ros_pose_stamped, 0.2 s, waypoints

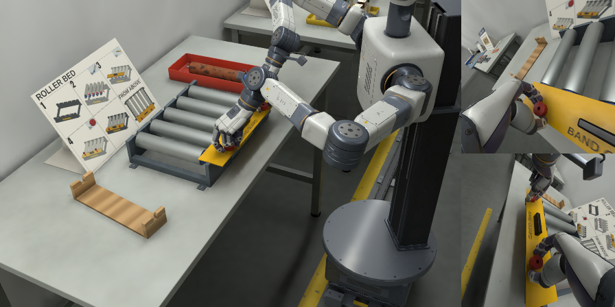R 468 10 106, 0 -2 -100, 85 52 -1, 34, tips 15 22 124, 24 71 126, 6 71 125, -10 40 66, -22 40 59. L 594 215 106, 1 -1 -100, -93 -36 0, 35, tips 15 -22 124, 24 -72 125, 6 -72 125, -10 -40 66, -22 -39 59. Base. Camera 626 1477 1032, -2 -80 -60, -100 7 -5
right_pose: {position: {x: 0.4680, y: 0.0103, z: 0.1057}, orientation: {x: 0.487, y: 0.873, z: -0.007, w: 0.004}}
right_gripper: {position: 0.0343}
right_thumb: {thumb_x: 0.0148, thumb_y: 0.0219, thumb_z: 0.1244}
right_index: {index_x: 0.0241, index_y: 0.0713, index_z: 0.1256}
right_middle: {middle_x: 0.0061, middle_y: 0.0711, middle_z: 0.1252}
right_ring: {ring_x: -0.0096, ring_y: 0.0402, ring_z: 0.0660}
right_little: {little_x: -0.0216, little_y: 0.0397, little_z: 0.0588}
left_pose: {position: {x: 0.5940, y: 0.2154, z: 0.1064}, orientation: {x: 0.826, y: -0.564, z: 0.005, w: 0.002}}
left_gripper: {position: 0.0347}
left_thumb: {thumb_x: 0.0149, thumb_y: -0.0220, thumb_z: 0.1242}
left_index: {index_x: 0.0238, index_y: -0.0716, index_z: 0.1253}
left_middle: {middle_x: 0.0063, middle_y: -0.0718, middle_z: 0.1251}
left_ring: {ring_x: -0.0100, ring_y: -0.0401, ring_z: 0.0659}
left_little: {little_x: -0.0217, little_y: -0.0392, little_z: 0.0591}
base: {forward: 0.0000, left: 0.0000, turn_left: 0.000}

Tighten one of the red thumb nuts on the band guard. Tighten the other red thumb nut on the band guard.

right_pose: {position: {x: 0.4694, y: 0.0106, z: 0.1058}, orientation: {x: 0.324, y: 0.946, z: -0.001, w: 0.001}}
right_gripper: {position: 0.0246}
right_thumb: {thumb_x: 0.0148, thumb_y: 0.0269, thumb_z: 0.1244}
right_index: {index_x: 0.0241, index_y: 0.0653, index_z: 0.1256}
right_middle: {middle_x: 0.0061, middle_y: 0.0661, middle_z: 0.1252}
right_ring: {ring_x: -0.0096, ring_y: 0.0402, ring_z: 0.0661}
right_little: {little_x: -0.0208, little_y: 0.0389, little_z: 0.0594}
left_pose: {position: {x: 0.5940, y: 0.2155, z: 0.1064}, orientation: {x: 0.913, y: -0.408, z: 0.001, w: 0.001}}
left_gripper: {position: 0.0264}
left_thumb: {thumb_x: 0.0148, thumb_y: -0.0253, thumb_z: 0.1242}
left_index: {index_x: 0.0238, index_y: -0.0666, index_z: 0.1253}
left_middle: {middle_x: 0.0063, middle_y: -0.0668, middle_z: 0.1251}
left_ring: {ring_x: -0.0096, ring_y: -0.0397, ring_z: 0.0653}
left_little: {little_x: -0.0215, little_y: -0.0392, little_z: 0.0593}
base: {forward: -0.0001, left: 0.0000, turn_left: 0.000}
